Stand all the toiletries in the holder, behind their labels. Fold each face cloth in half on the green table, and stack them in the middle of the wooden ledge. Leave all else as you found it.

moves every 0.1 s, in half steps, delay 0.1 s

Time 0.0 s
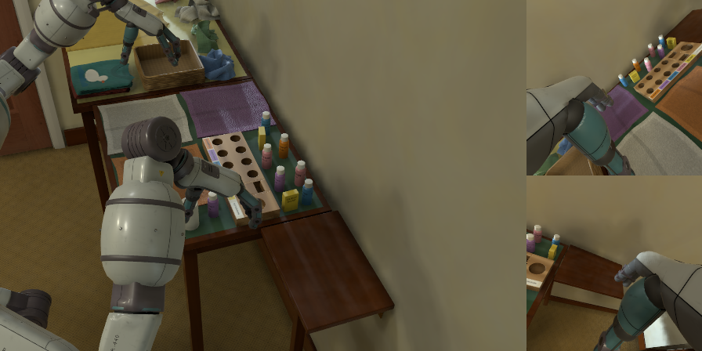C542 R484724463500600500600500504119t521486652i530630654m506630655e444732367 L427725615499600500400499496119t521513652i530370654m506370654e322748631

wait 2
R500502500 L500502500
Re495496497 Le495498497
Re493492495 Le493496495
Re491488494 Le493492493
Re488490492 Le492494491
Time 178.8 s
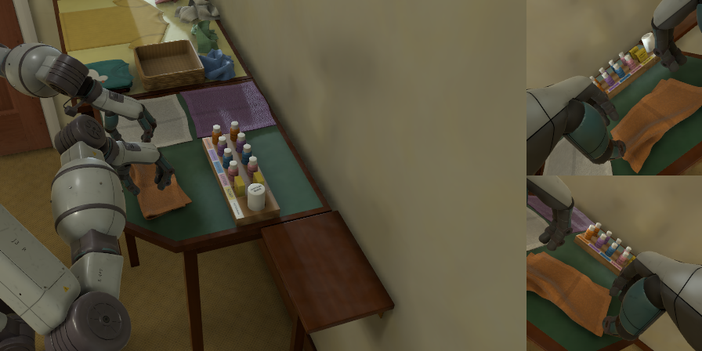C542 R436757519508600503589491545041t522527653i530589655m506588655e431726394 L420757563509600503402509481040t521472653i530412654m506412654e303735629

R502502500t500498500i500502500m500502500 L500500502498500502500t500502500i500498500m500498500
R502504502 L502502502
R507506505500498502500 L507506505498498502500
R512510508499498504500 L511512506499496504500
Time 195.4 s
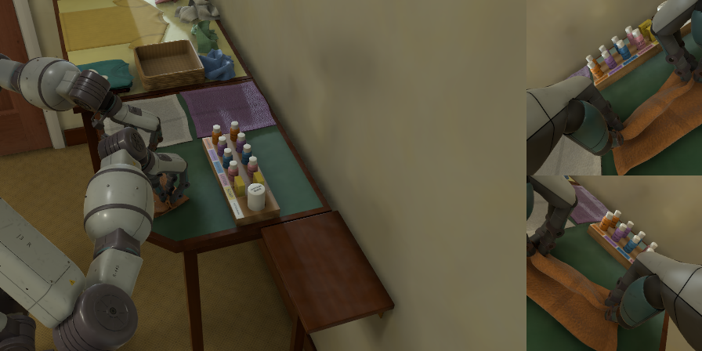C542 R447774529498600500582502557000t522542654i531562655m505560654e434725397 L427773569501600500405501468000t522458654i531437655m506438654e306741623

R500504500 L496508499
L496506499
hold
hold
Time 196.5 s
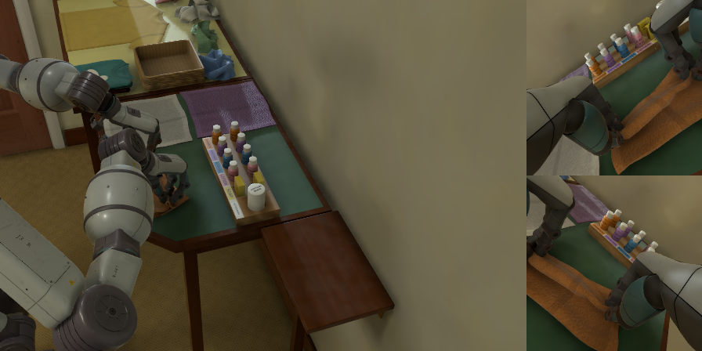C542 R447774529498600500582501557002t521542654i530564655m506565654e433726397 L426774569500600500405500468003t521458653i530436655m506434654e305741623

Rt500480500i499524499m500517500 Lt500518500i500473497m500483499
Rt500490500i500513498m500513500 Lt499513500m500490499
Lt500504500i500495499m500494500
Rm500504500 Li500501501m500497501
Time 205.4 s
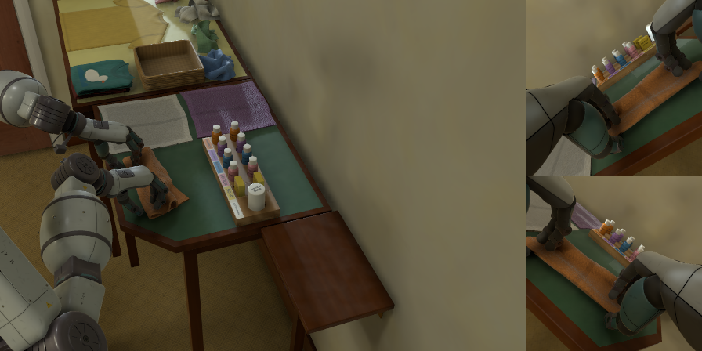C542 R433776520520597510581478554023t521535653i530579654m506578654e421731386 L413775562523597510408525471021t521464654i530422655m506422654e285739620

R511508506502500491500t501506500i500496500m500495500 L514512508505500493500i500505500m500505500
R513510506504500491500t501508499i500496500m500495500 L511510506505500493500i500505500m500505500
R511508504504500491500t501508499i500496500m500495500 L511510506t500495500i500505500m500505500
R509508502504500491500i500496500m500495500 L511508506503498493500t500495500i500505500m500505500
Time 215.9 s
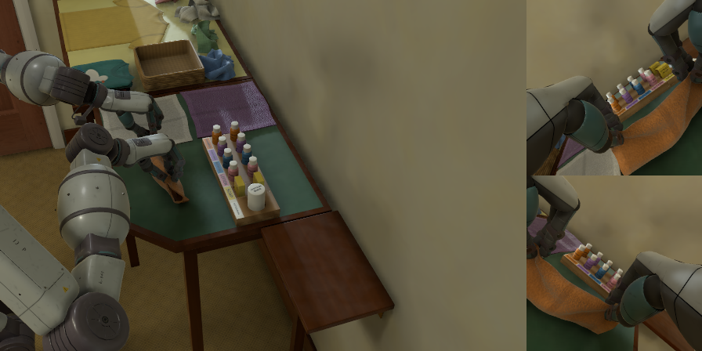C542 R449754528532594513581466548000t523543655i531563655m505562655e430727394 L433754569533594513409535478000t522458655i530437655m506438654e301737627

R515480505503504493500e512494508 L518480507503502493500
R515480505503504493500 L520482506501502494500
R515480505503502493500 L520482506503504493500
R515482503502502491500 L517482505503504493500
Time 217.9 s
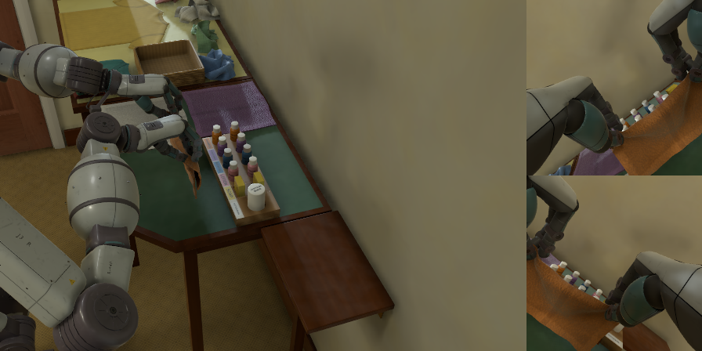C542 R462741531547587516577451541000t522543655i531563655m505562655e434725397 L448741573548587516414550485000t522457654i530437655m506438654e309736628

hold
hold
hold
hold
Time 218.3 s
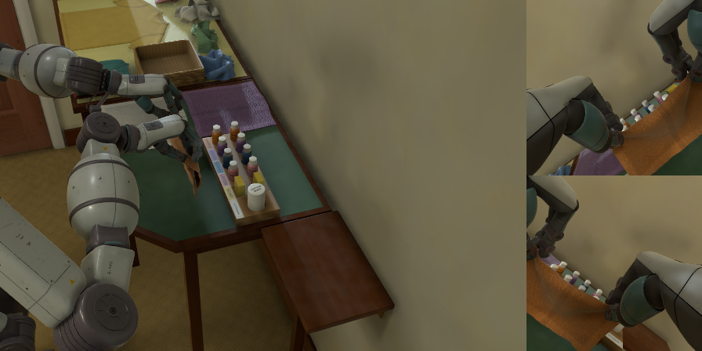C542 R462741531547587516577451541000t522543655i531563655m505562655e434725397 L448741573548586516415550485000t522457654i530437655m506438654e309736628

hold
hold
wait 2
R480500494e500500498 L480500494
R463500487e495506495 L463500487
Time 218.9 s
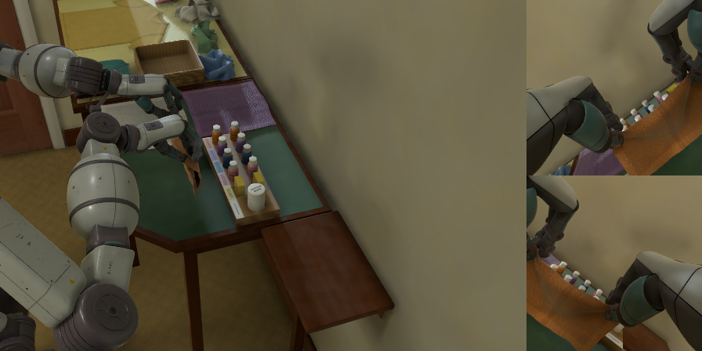C542 R462741531547587516577451541000t522543655i531563655m505562655e434725397 L448741573548586516415550485000t522457654i530437655m506438654e309736628

R452498483e489510494 L450500483
R461498485e489510496 L461498485
R507500503e503496504 L509498502
R550504517e514488510 L552502518
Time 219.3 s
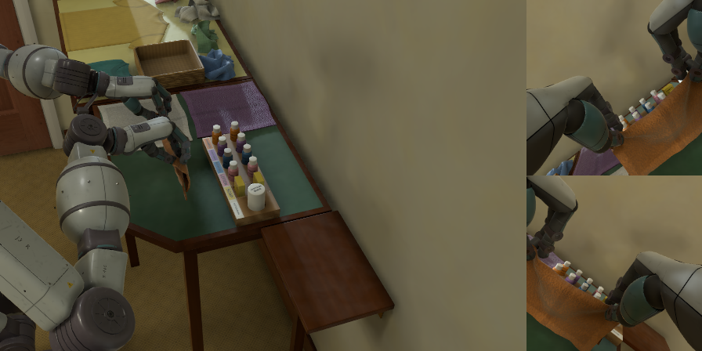C542 R453740528547586517576450541000t522543655i531563655m505562655e432726396 L439740570548586516415550485000t522457654i530437655m506438654e303736628

R541502514 L539502515
R495502497 L493504497
R454498484 L454498482
R452494483 L454494482
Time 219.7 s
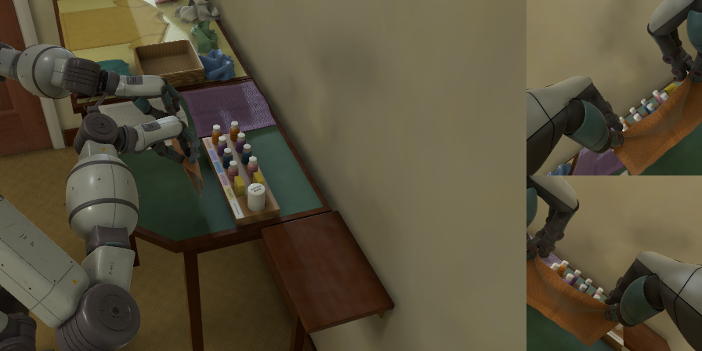C542 R460741530547587516577451541000t522543655i531563655m505562655e433725397 L445742572547587516414549485000t522457654i530437655m506438654e306736628

R502498502e505496503 L502498502e507496503
R554502518e520484510 L553502520e540500505
R546504516e514488510 L544504518e531500504
R498504500e498502500 L498504498e496498501
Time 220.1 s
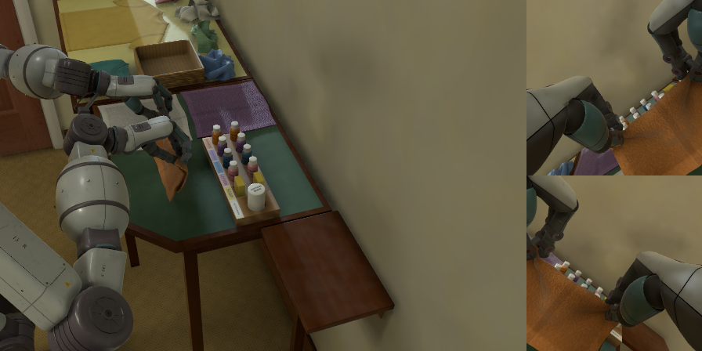C542 R458740530548586516576450541000t522543655i531563655m505562655e433725397 L443740572548586516415550485000t522457654i530437655m506438654e306736628

R471496489 L471496489
R478492492 L478492492
hold
hold
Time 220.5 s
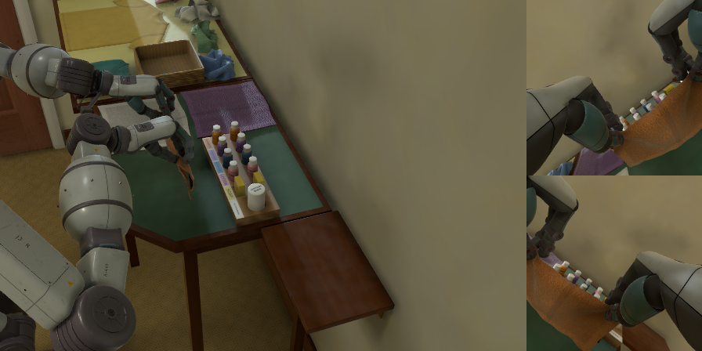C542 R456740529547586517576450541000t522543655i531563655m505562655e433725396 L442740571548586516415550485000t522457654i530437655m506438654e305736629

hold
hold
hold
hold
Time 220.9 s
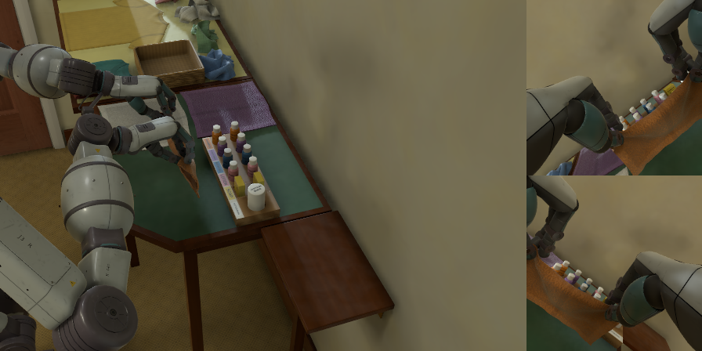C542 R457741529547587516577451541000t522543655i531563655m505562655e433725397 L443741572548587516414550485000t522457654i530437655m506438654e305736629

hold
hold
hold
hold
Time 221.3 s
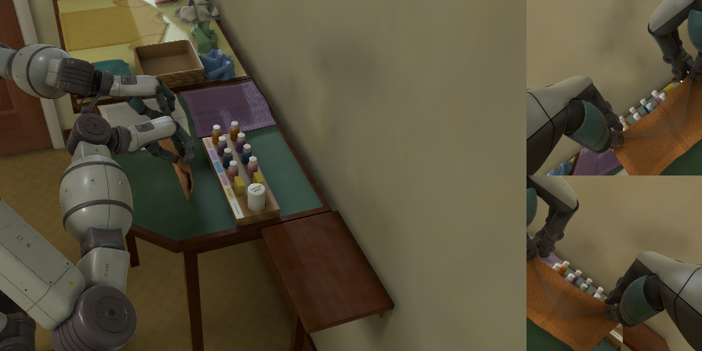C542 R457741529547587516577451541000t522543655i531563655m505562655e433725397 L443741572548586516415550485000t522457654i530437655m506438654e305736629

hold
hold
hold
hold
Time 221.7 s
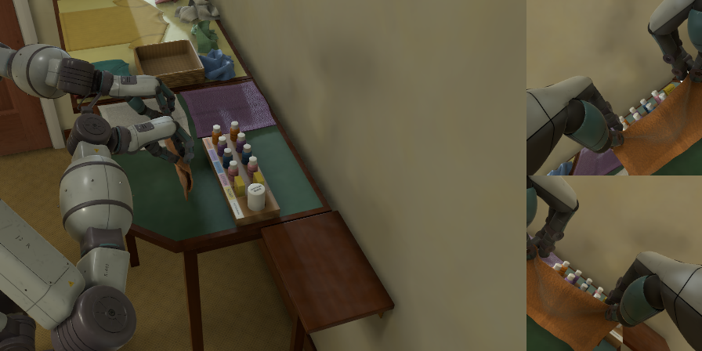C542 R457740529547587516577450541000t522543655i531563655m505562655e433725397 L443741571548586516415550485000t522457654i530437655m506438654e305736629

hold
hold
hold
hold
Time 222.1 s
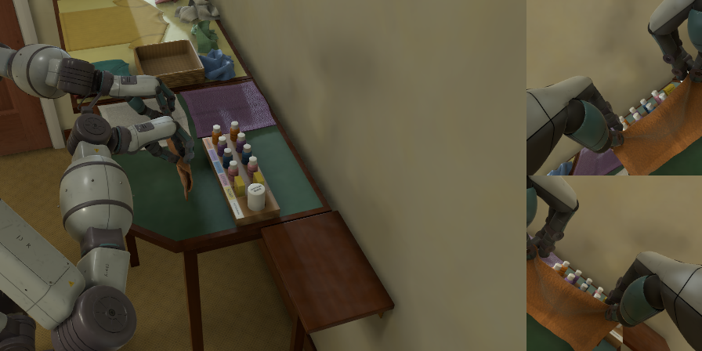C542 R457741529547587516577451541000t522543655i531563655m505562655e433725397 L443741571548586516415550485000t522457654i530437655m506438654e305736629

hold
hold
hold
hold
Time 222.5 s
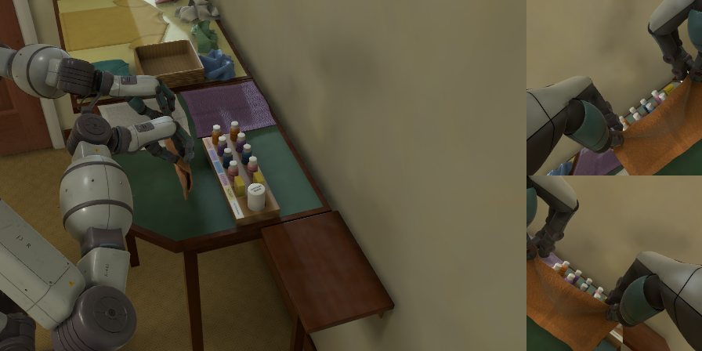C542 R457741529547587516577451541000t522543655i531563655m505562655e433725397 L443741571548586516415550485000t522457654i530437655m506438654e305736629

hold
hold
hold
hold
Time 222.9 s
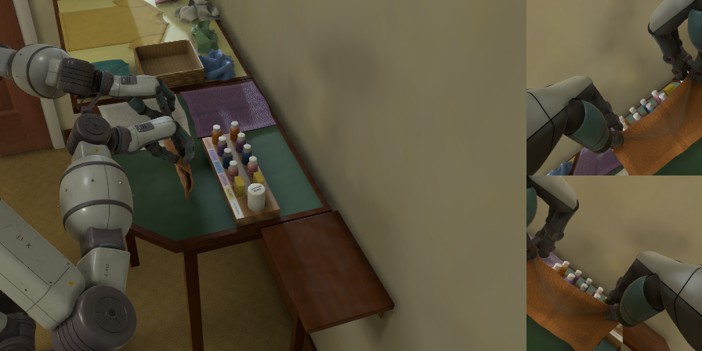C542 R457741529547587516577451541000t522543655i531563655m505562655e433725397 L443741571548586516415550485000t522457654i530437655m506438654e305736629

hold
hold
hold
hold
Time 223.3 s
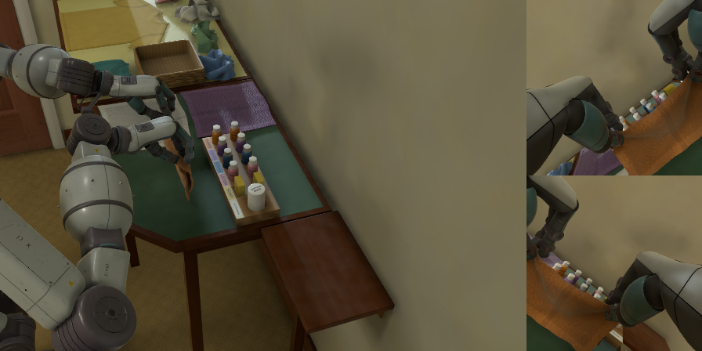C542 R457741529547587516577451541000t522543655i531563655m505562655e433725397 L443741571548586516415550485000t522457654i530437655m506438654e305736629

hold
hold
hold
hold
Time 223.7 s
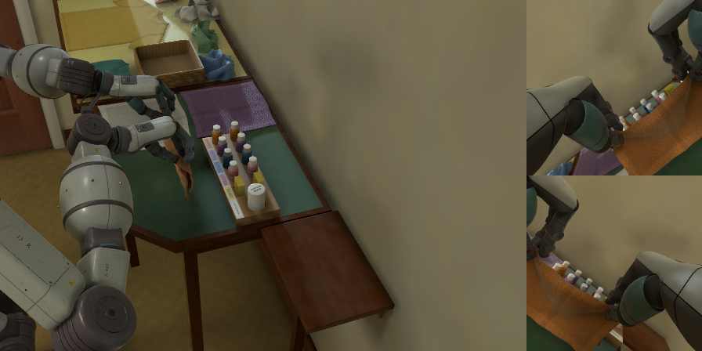C542 R457741529547587516577451541000t522543655i531563655m505562655e433725397 L443741571548586516415550485000t522457654i530437655m506438654e305736629

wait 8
R502500502 L502502500
R506502501 L504502501
R511506502 L511504504
R515510503 L515508505
R517516505 L517516505
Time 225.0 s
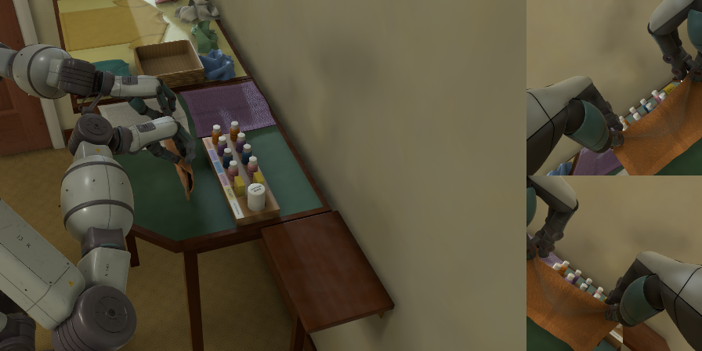C542 R459741530547587516577451541000t522543655i531563655m505562655e433725397 L444741572548586516415550485000t522457654i530437655m506438654e306736628

R515520505 L515522505500498502500
R507526503 L507528503
R498530498e493506495 L496530499
R489530496e491506494 L487530494
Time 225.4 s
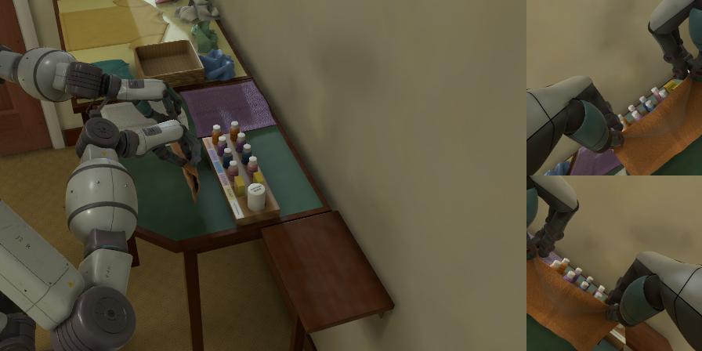C542 R461746531547587516577451541000t522543655i531563655m505562655e432727396 L447746573547587516414549485000t522457654i530437655m506438654e306738626

R485528495e489508494 L483528495
R480528494e484510493 L480526494
R480528492 L480528494
R480526492498500502500 L480524492
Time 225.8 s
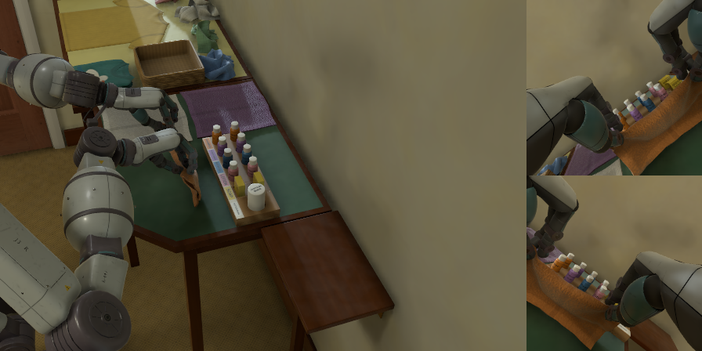C542 R458751530547587516577451541000t522543655i531563655m505562655e430728395 L444751572547587516414549485000t522457654i530437655m506438654e302739625

R478526492 L478526494500500502500
R478524494 L476524492
R476524492498500502500 L478524492498500502500
R476524492 L478524492498500502500e480494502
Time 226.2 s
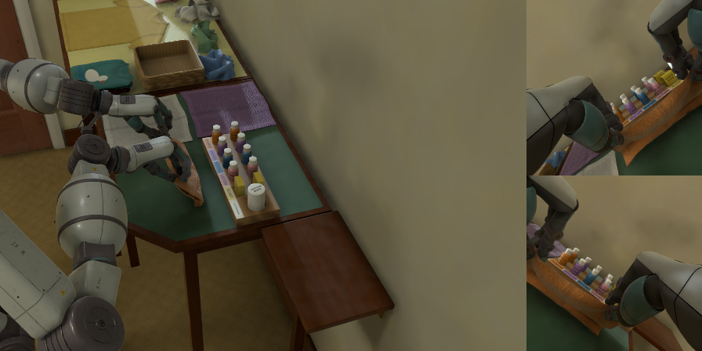C542 R454756528546587516577452541000t522543655i531563655m505562655e427730394 L439756570546587516414548485000t522457654i530437655m506438654e298739624

R478522492 L478522492
R478522492500500502500 L476522492500502502500
R476524492499500504500e491506494 L476524490499502504500
R476522492e493506495 L476522492
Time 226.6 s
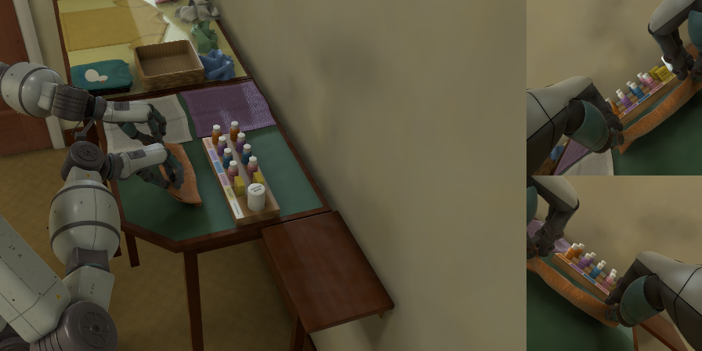C542 R449761527545588515578453542000t522543655i531563655m505562655e424732392 L435760569545588516413547485000t522457654i530437655m506438654e293738624

R476522492498500502500e491506496 L478522492
R476522492498500502500 L476524492499500504500
R476520492499500504500 L476522492
R476522492497500507500 L476522492499500506500
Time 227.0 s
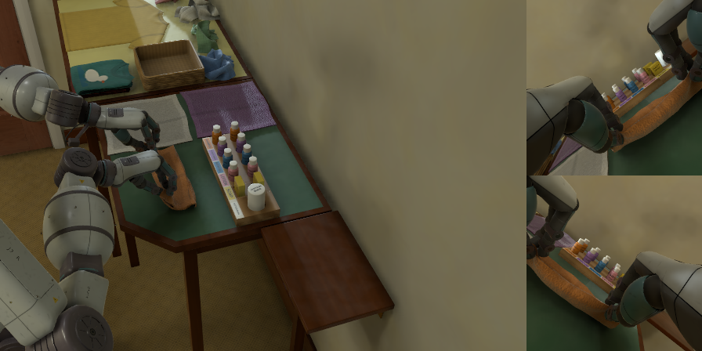C542 R445765525543589515579455542000t522543655i531563655m505562655e422733391 L430765567543589515412545485000t522457654i530437655m506438654e289738623

R476522490497500507500 L476520490497500507500
R476520492498500509500 L476518492498500509500
R476520490498500509500 L474520493496500511500
R476516492496500511500e498502498 L476518492496500511500
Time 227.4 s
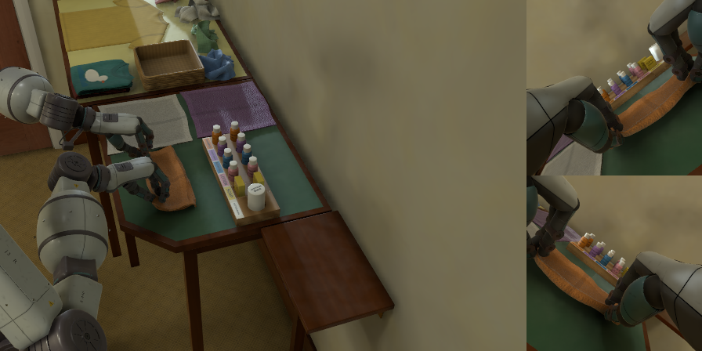C542 R439769523539591513581459543000t522543655i531563655m505562655e419735390 L425769565539591514410541484000t522457654i530437655m506438654e286737623

R476518490496500511500 L476516490496500511500
R476516492496500513500 L476516490496500513500
R476516492494500513500 L478514492496500513500
R480510494496500511500 L480512494496500511500
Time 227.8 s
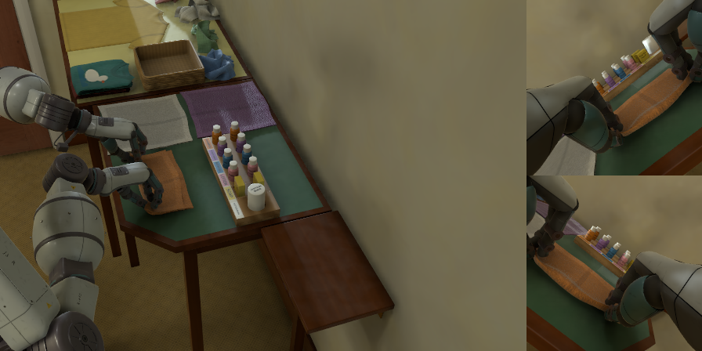C542 R434773521532594511583466544000t522543655i531563655m505562655e418736389 L420773564532594511407534483000t522458655i530437655m506438654e285737623

R485508495496500509500 L483510495496500511500
R489506496498500509500 L489506496498500509500
R491504498497500507500 L493502497
L496502499498500502500e505496505
